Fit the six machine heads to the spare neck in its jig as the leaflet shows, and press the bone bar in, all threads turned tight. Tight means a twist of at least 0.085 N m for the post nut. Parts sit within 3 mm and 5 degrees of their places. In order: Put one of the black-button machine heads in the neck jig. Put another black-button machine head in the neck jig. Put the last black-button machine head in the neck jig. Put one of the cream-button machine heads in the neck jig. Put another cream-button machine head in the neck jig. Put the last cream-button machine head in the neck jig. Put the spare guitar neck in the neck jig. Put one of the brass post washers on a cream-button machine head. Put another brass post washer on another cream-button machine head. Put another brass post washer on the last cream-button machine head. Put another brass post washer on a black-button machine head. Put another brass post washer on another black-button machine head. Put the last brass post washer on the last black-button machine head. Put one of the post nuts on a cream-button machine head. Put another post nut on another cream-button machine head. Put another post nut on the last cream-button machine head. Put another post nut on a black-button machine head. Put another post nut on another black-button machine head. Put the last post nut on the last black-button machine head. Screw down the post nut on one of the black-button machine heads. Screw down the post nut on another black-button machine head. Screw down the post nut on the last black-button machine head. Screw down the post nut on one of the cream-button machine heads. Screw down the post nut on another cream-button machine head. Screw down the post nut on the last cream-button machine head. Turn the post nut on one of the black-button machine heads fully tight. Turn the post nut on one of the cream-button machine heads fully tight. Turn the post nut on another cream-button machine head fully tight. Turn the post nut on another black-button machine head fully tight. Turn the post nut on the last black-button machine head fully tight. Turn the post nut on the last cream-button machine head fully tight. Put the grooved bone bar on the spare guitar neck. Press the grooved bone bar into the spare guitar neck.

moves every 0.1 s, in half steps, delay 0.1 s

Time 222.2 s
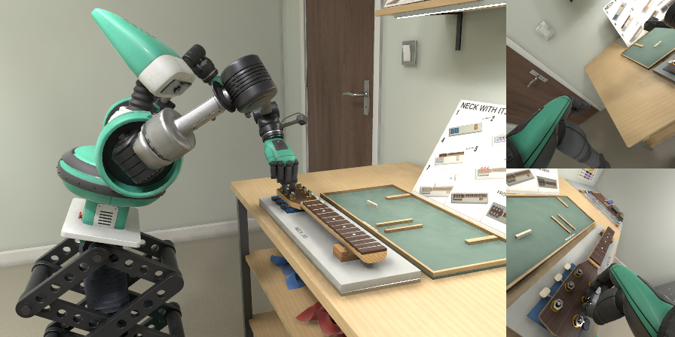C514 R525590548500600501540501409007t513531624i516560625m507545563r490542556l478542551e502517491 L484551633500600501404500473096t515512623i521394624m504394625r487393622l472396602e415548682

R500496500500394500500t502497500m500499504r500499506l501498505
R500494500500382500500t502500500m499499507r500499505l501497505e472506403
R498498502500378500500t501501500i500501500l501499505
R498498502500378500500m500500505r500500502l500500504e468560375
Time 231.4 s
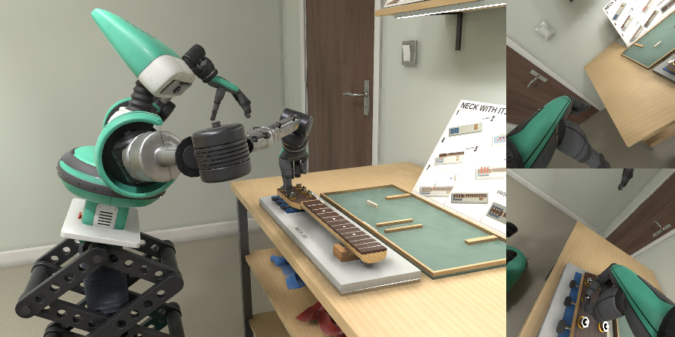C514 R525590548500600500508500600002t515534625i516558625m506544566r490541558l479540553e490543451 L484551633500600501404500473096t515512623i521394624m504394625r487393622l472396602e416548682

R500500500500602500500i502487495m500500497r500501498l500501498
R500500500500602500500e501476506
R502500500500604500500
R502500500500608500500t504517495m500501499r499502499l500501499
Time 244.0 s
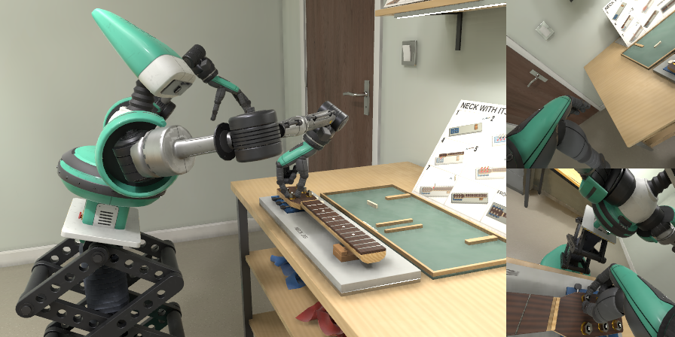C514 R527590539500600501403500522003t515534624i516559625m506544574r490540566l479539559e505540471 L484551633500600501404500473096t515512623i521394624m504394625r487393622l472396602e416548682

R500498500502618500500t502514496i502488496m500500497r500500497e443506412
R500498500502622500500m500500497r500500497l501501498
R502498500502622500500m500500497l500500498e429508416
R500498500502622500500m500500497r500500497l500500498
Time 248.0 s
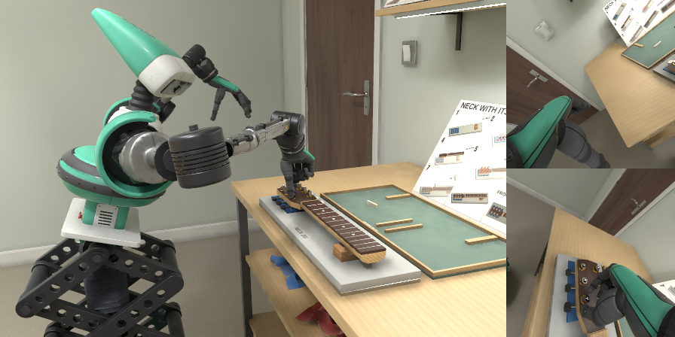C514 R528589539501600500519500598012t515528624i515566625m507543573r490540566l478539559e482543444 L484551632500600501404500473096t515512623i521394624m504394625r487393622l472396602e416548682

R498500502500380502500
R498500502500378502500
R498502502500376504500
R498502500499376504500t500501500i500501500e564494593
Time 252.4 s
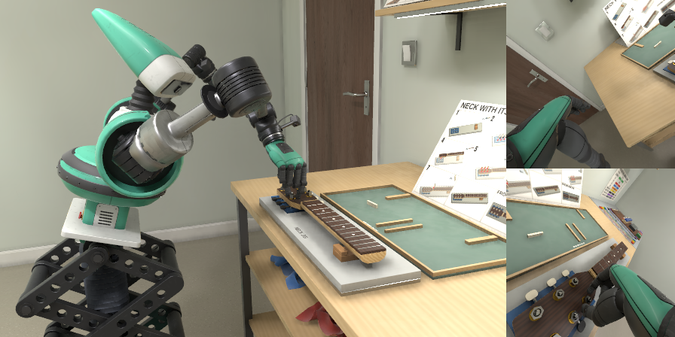C514 R528590539500600501565501424012t514528624i515565625m507544565r490541558l478541552e499517478 L484551633500600501404500473096t515512623i521394624m504394625r487393622l472396602e416548682

R498496500500378500500t501501500m500500503l500500503
R498498500500378500500t500501500m500500502r500500502l500500503e449588379
R500498500502378498500m500500502r500500502l500500502
R500500500502382498500m500500502r500500502
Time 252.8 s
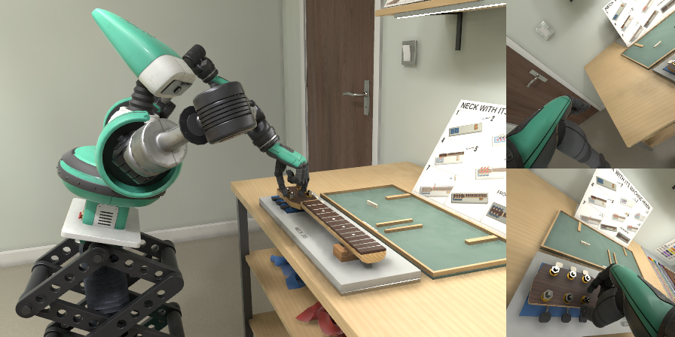C514 R528589539499600500600501508012t515527624i515566625m506543570r490540562l478540557e488533451 L484551633500600501404500473096t515512623i521394624m504394625r487393622l472396602e415548682

R500500500502386500500m500500502r500500502
R500500500502392500500m500500502r500500502l501500501
R502500500502396500500m500500502r500500502
R500500500502398502500m500501502
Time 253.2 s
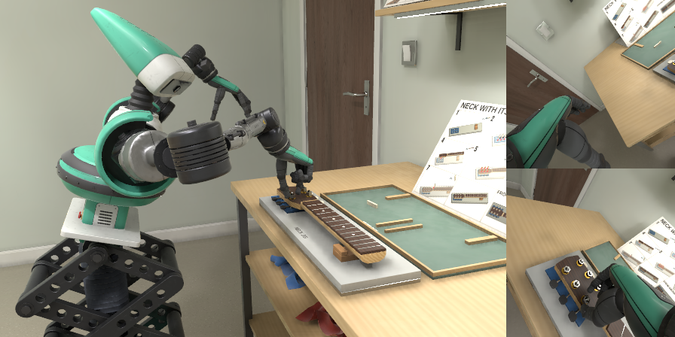C514 R528589539500600500572500569012t515527624i515566625m506543572r490540565l478539559e481542443 L484551632500600501404500473096t515512623i521394624m504394625r487393622l472396602e415548682

R500498500502398502500
R500498502502396502500
R500500500500388502500
R498500500500382502500
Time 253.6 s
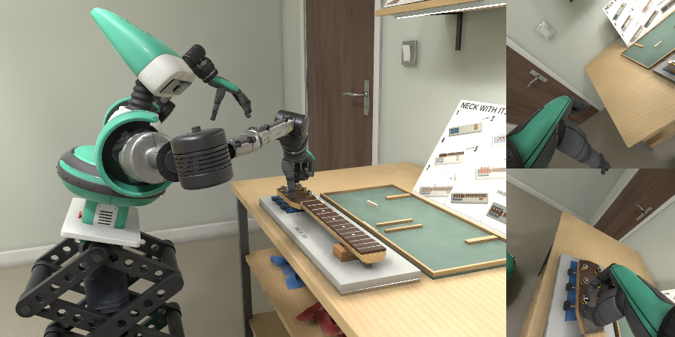C514 R528589539501600500510500599012t515527624i515566625m507543574r490540566l479539559e483543445 L484551632500600501404500473096t515512623i521394624m504394625r487393622l472396602e415548682

R498502502500378502500e572488574
R498502502500378502500
R498502500498376502500
R498502500498382502500t500504500i500498500e558494590
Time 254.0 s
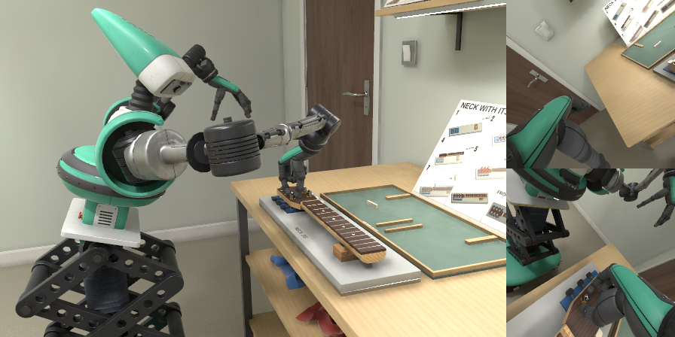C514 R528590539502600501434501575012t515527624i515566625m507543574r490540566l479539559e496542457 L484551632500600501404500473096t515512623i521394624m504394625r487393622l472396602e416548682

R498502500498400502500t500505500i500497500
R498500500498426502500t500505500i500497500
R498500500498458502500t500504500i500496500
Rt500504500
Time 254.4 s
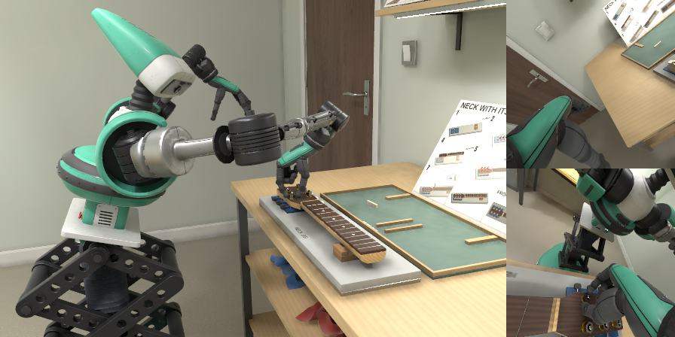C514 R527590539500600502401500515007t515532624i516564625m507543574r490540566l479539559e505541472 L484551633500600501404500473096t515512623i521394624m504394625r487393622l472396602e416548682

Rt500504500i500496500
Rt500499500i500496500
Rt500503499i500498499
R500500498498520500500t501509497i501494498m500500499r500500499l500500499e492494487
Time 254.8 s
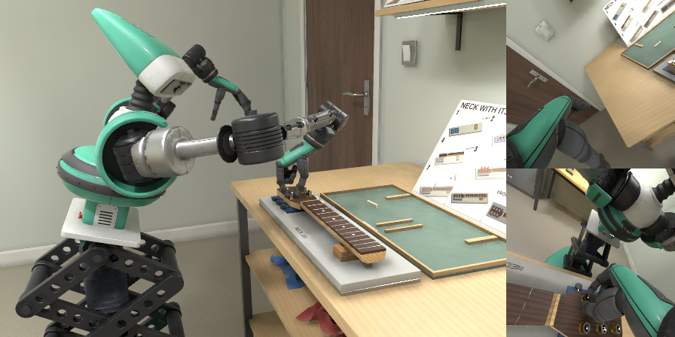C514 R527590539500600501400500509004t515533625i515560626m507543574r490540566l479539559e506542474 L484551632500600501404500473096t515512623i521394624m504394625r487393622l472396602e416548682

R500500498500548500500t502515495i502490496m500500497r500500497l500500497
R500500500500580498500t502515495i502488496
R500500500500604500500m500500497r500500497e456504423
R500498500500618500500m500500497r500500497l501501498
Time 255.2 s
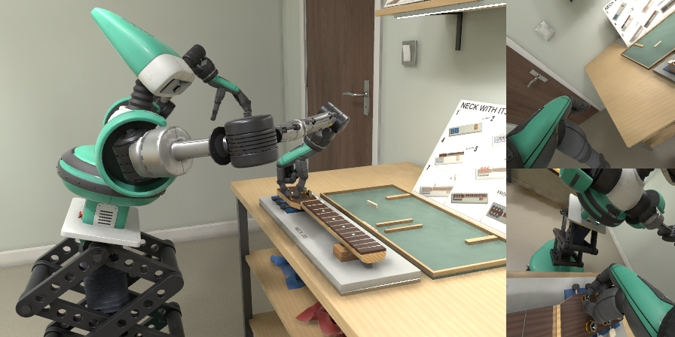C514 R527590539501600500411501545001t514535624i516560625m507544571r490540563l479540557e503542468 L484551633500600501404500473096t515512623i521394624m504394625r487393622l472396602e415548682

R500498500502624500500m500500497l501501498
R500500500502624500500m500500497r500500497l500501498e427510414
R500500500502624500500
R500498500502616498500m500500497r500501497l500500498
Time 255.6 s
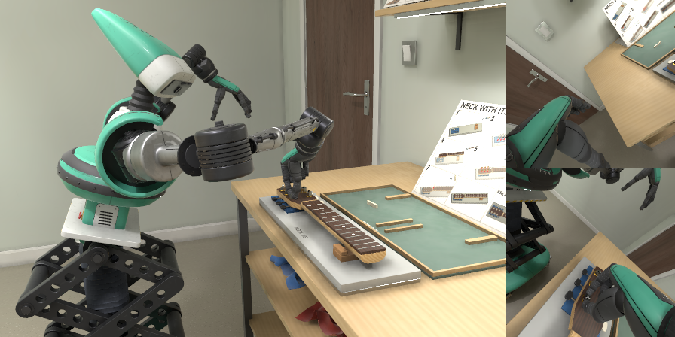C514 R528590539500600499474500597001t514535624i516559625m507544568r490540560l479541554e491543451 L484551632500600501404500473096t515512623i521394624m504394625r487393622l472396602e416548682

R500498502502608498500
R500498502502602498500m500500497l500501498
R500500502502602500500m500500497r499501498l500501498e478492489
R500500502502602500500
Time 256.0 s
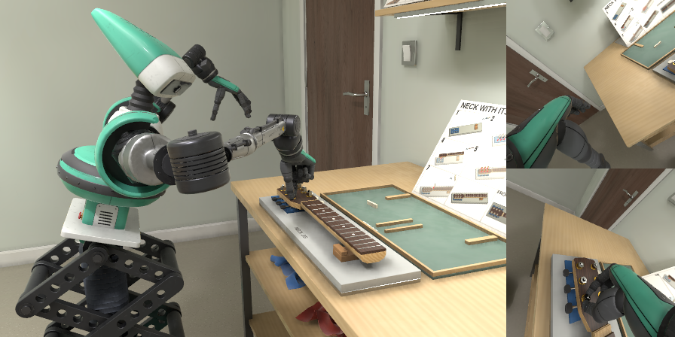C514 R528590539500600500546500589002t514535624i516559625m507544565r491541557l479541552e481545442 L484551632500600501404500473096t515512623i521394624m504394625r487393622l472396602e416548682

R502500502500606500500
R502500502498608498500t504514495m500501499r500502499
R502500500498614498500
R502500500498620498500e571436586
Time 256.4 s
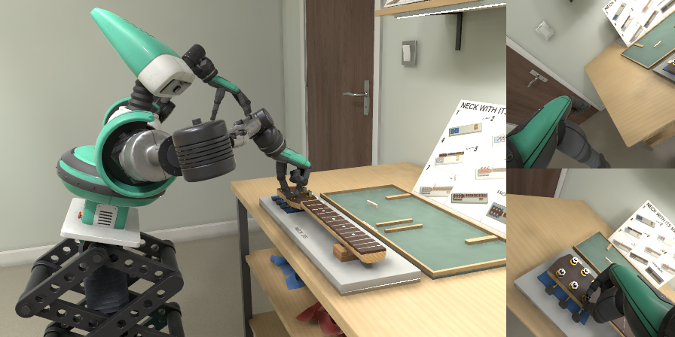C514 R528590539500600501593500536002t514535624i516559625m507545563r490543556l478542551e483540445 L484551632500600501404500473096t515512623i521394624m504394625r487393622l472396602e415548682

R502500500498622500500
R504498500498624500500e567440617
R502500500498624500500
R502500500496622500500e541452618
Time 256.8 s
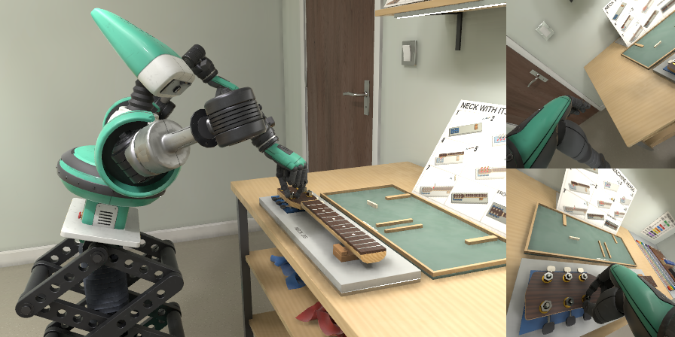C514 R528590539500600503589501454002t514534624i516559625m507545562r490543555l478542551e496529463 L484551633500600501404500473096t515512623i521394624m504394625r487393622l472396602e416548682

R502500500496610500500e521446602
R502498498496592500500t505513496i501491497e508454580
R502498498496560500500t503506499i501496499e502472550
R502500498498530502500t501500500i501500500
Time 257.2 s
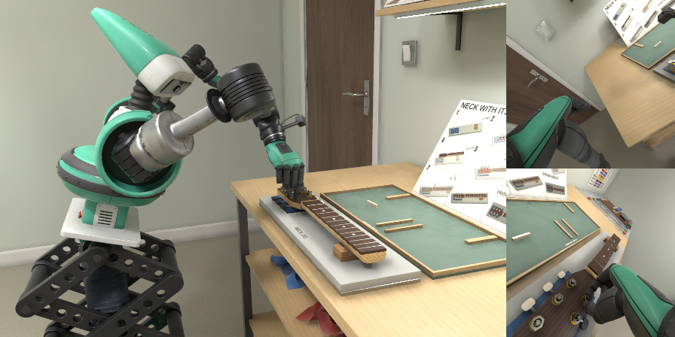C514 R527590539501600501536501407003t513534624i516559625m507545562r490543555l478542551e502519484 L484551633500600501404500473096t515512623i521394624m504394625r487393622l472396602e415548682

R502498498498512502500t500499500i500501500
Rt501499500i500502500
R500490500t501499500i499503500
R500478500t501498500i499504500
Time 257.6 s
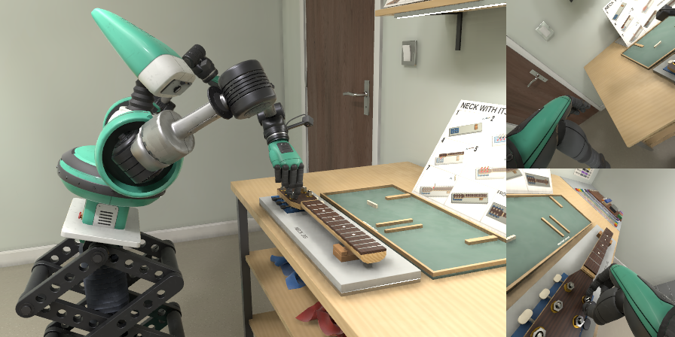C514 R528590539500600501531501405007t512531624i516561625m507545562r490543555l478542551e502519485 L484551633500600501404500473096t515512623i521394624m504394625r487393622l472396602e416548682

R500472500500494500500t501498499i499502500
R500478500500486500500i500502500m500500502r500499502l500499501
R502486502500468500500t502498500i500502500m500499507r500496504l501497503
R504494501500448500500m500499505r500499505l501498505
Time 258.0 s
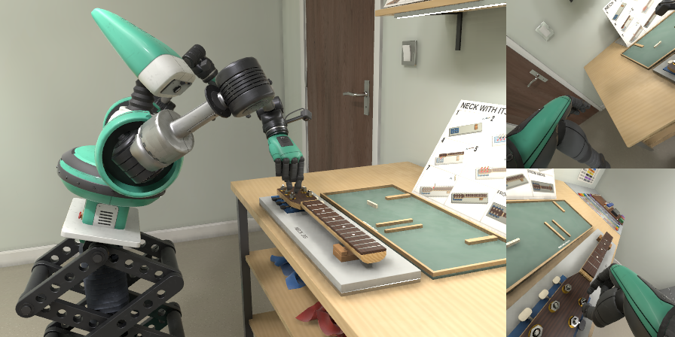C514 R528586539500600501537500407010t513529624i516564625m507545563r490543557l478541552e501518484 L484551632500600501404500473096t515512623i521394624m504394625r487393622l472396602e416548682

R506498501500422500500m499499507r500499503e482502450
R506500501500402500500i500501500m499500505r500501505l500500502
R508498503500388500500m500500505l500500502
R508500503500380500500
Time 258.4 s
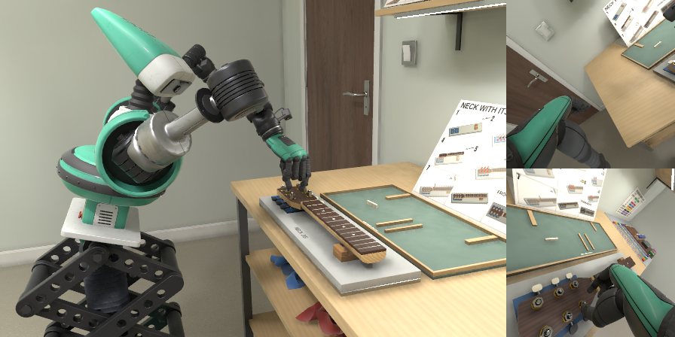C514 R529585539500600501581500441012t515528624i516566625m506543571r490541562l479539556e497518474 L484551633500600501404500473096t515512623i521394624m504394625r487393622l472396602e415548682

R510500503502378500500m500500502r500500502l500500502
R510500503502378500500l500500502
R508500503502382500500r500499501
R508500503502388500500r500499501
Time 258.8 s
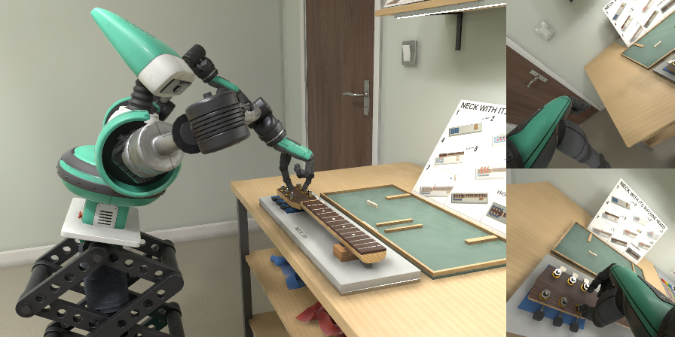C514 R531585540500600500598500521012t515528624i516566625m506543574r490541565l478539559e489530454 L484551632500600501404500473096t515512623i521394624m504394625r487393622l472396602e415548682

R510498503502392500500
R510498501502394500500
R510500501502396500500
R510500503502398502500
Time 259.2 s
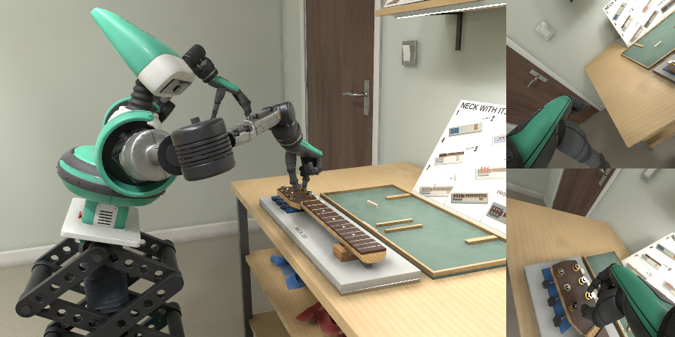C514 R533585540500600499550501586012t515528624i516566625m506543574r490540566l478539559e483541445 L484551632500600501404500473096t515512623i521394624m504394625r487393622l472396602e415548682

R511500505502398502500
R511498505502394502500
R511500505502386502500
R511498505500378502500e570498580
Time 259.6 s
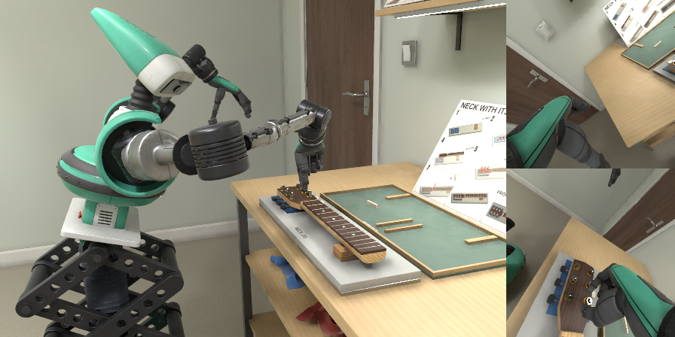C514 R535585541501600500480500598012t515528624i516566625m506543574r490540566l478539559e492542453 L484551632500600501404501473096t515512623i521394624m504394625r487393622l472396602e415548682

R511500505500376502500e572496596
R511498505500382500500e565494601
R509500505500390500500e552498596
R506498503498406500500e539490588
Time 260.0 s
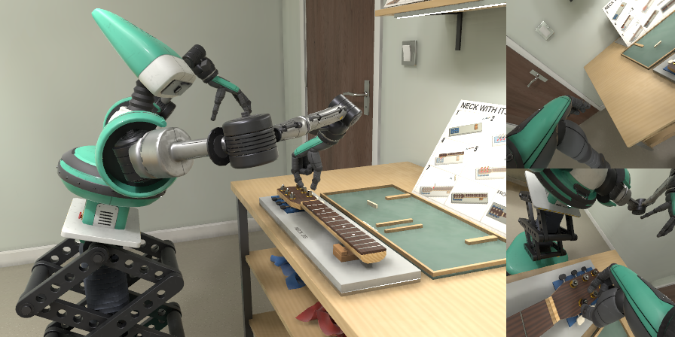C514 R537585542501600501420500560012t515528624i516566625m506543574r490540566l478539559e503541467 L484551633500600501404500473096t515512623i521394624m504394625r487393622l472396602e416548682

R504500501498428500500
R504500500498452500500
R502502500498474500500
hold
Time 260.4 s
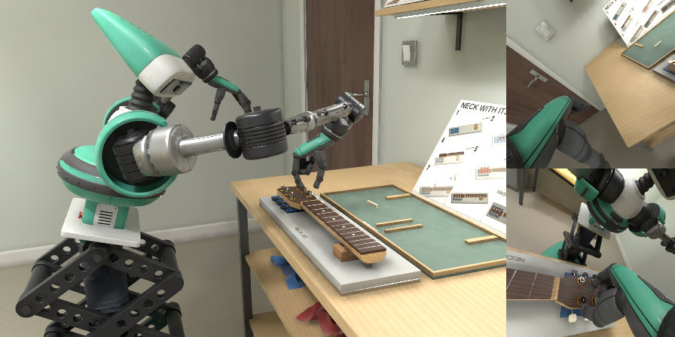C514 R538585542500600502402499517012t515528624i516566625m506543574r490540566l478539559e509541481 L484551633500600501404500473096t515512623i521394624m504394625r487393622l472396602e415548682

hold
hold
R500504500
R500508500500498500500
R500516500e500498502
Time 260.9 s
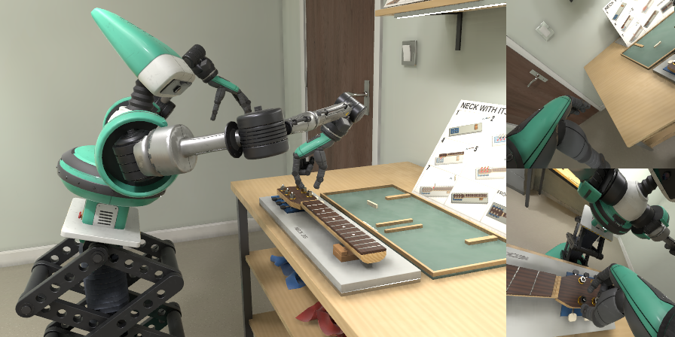C514 R538586542500600501401500516012t515528624i516566625m506543574r490540566l478539559e509541481 L484551633500600501404500473096t515512623i521394624m504394625r487393622l472396602e415548682

R500520498t500502500
R498518500t500504500i499497500
R498512500t500504500
R500506500t500504500
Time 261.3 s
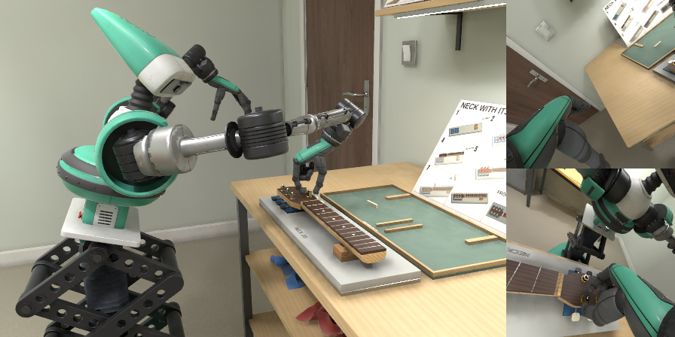C514 R538590542500600501401500516009t515530624i515565625m506543574r490540566l478539559e509541481 L484551633500600501404500473096t515512623i521394624m504394625r487393622l472396602e415548682

Rt500504500i500497500
Ri500497500
R500498500500498500500t500504500i500496500
Rt500499500i500496500
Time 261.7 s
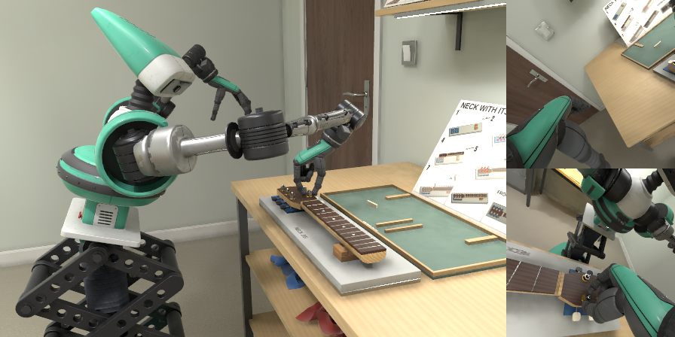C514 R538590542500600501401500516004t515534624i515562625m506543574r490540566l478539559e509541481 L484551633500600501404500473096t515512623i521394624m504394625r487393622l472396602e415548682

Ri500498500
Rt501505498i501496498
R500500500500516500500t501512497i501491497m500500497r500500497l501500498
R500500500500542500500t501515495i502487495
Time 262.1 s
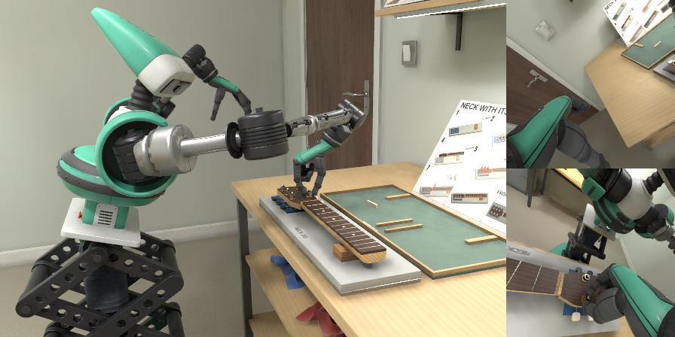C514 R538590542500600501401500515003t515534624i516560625m506543574r490540566l478539559e509541481 L484551633500600501404500473096t515512623i521394624m504394625r487393622l472396602e415548682

R500500498500572500500t501514496m500500497r500500497l501501497e479500442
R500500498500598500500m500500497r500500497
R500498500500614500500t502513496m500500497l501500498e454498409
R500498500502620500500m500500497r500500497l500500498
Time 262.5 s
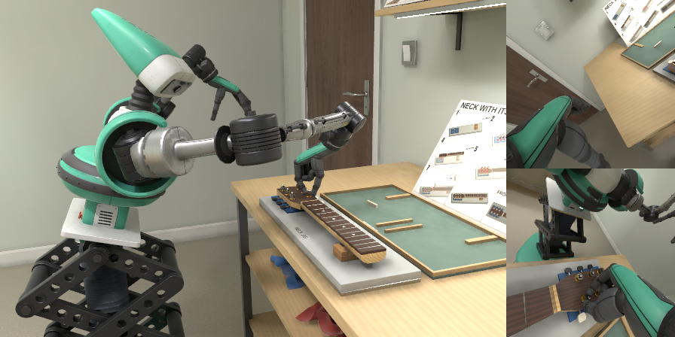C514 R539590542500600500423500564001t514536624i516559625m506544570r490540562l479540556e505542472 L484551633500600501404500473096t515512623i521394624m504394625r487393622l472396602e416548682

R500500500502620498500e436496409
R500500500502620498500i502488496m500500497r500500497l500500498
R500498500502616500500
R500498500502608500500m500500497r500501498l500501498e450494454
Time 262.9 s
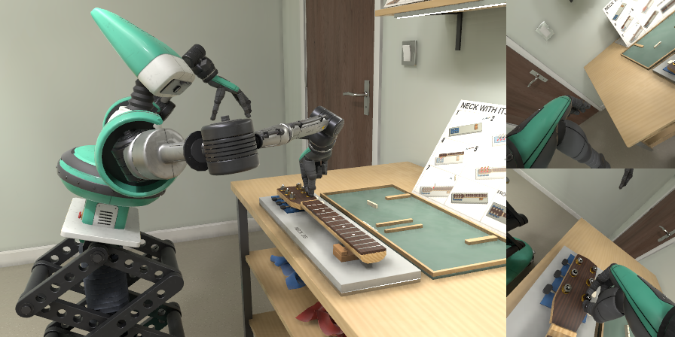C514 R539590542500600500495500600001t514535624i516559625m506544567r491540559l479540553e494541454 L484551632500600501404500473096t515512623i521394624m504394625r487393622l472396602e415548682

R502498502502602500500
R502500502502598500500t503513496m500501498r499501499
R500500500502598500500
R500500500500602500500i502489496m500501498r499501499l500501499
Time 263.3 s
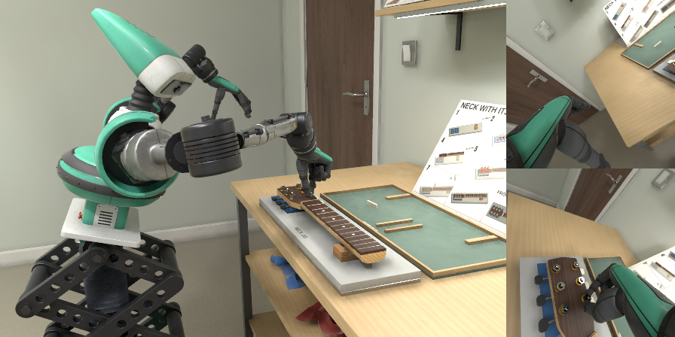C514 R539590542500600501567499574002t515535624i516559625m507545564r490541557l478541552e486539447 L484551632500600501404500473096t515512623i521394624m504394625r487393622l472396602e416548682

R500500502498608500500
R502500502498614500500
R502498500498618498500r500502499
R502498500498620498500e558452595
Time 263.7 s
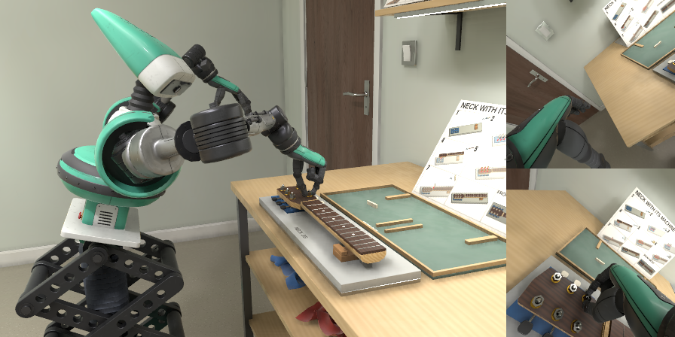C514 R539590542499600502598500518002t514535624i516559625m507545562r490542556l478542551e490535453 L484551632500600501404500473096t515512623i521394624m504394625r487393622l472396602e416548682

R502500500498622500500e556454608
R502500500498622500500e547454615
R502500498498622500500
R500498498496612502500t504514495e530484597
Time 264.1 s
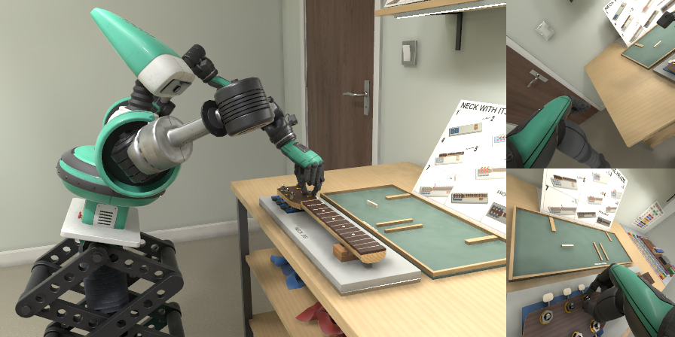C514 R539590542501600502580501440002t514535624i516559625m507545562r490543556l478542551e500526472 L484551633500600501404501473096t515512623i521394624m504394625r487393622l472396602e416548682

R500500498496594502500e516480581
R500500498496566502500t502507498i500495498e502470560
R500498498498536500500t501500500i500501500
R500498498498516502500t500499500
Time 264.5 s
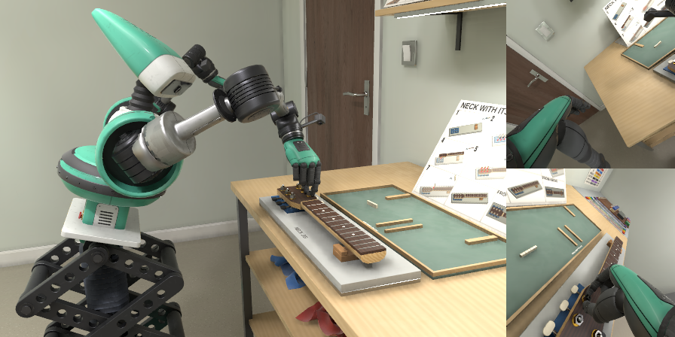C514 R539590542501600501535501406003t513534624i516559624m507545562r490543556l478542551e504521487 L484551633500600501404500473096t515512623i521394624m504394625r487393622l472396602e416548682

Rt500499500i500502500
R500500500500486502500t501499500i500502500
R500498500500456500500t501498500i500503500
R500496500500424500500t501497500e482490450
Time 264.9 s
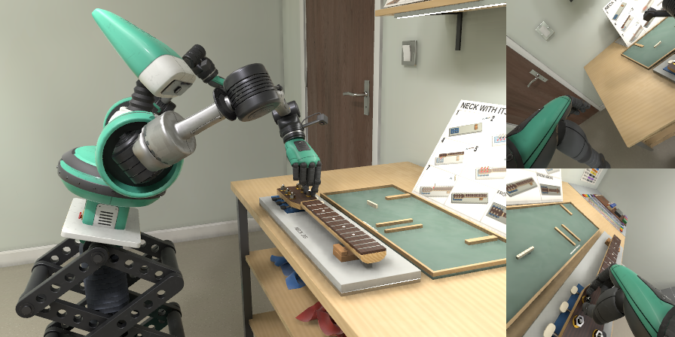C514 R539590542500600501543501410007t513531624i516561625m507545562r490543556l478542551e503521487 L484551633500600501404500473096t515512623i521394624m504394625r487393622l472396602e416548682

R500496500500400500500
R498496500500384500500t501498500m500500501r500499501l500500501
R498498500500378500500t501498500i499502501m500499505r500500503l500500503e458522392
R498498502500378500500t501499500m500498507r500498505e457552384
